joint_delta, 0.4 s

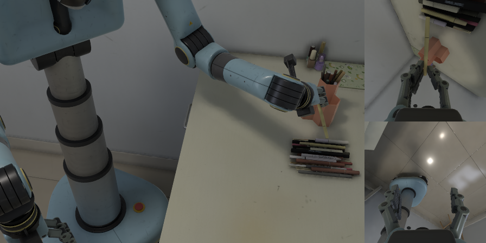R joints 9 0 107 0 -114 0, 402 -241 819, 0 0 -100, 0 -100 0, 104. L joints 18 14 87 -43 -104 -52, 438 519 886, -12 81 -57, -64 -50 -58, 9. Torso joints 480. Camera 859 -216 1550, -59 41 -70, 57 82 0

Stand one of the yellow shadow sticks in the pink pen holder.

R500500501499500500500 L389538604400567231498
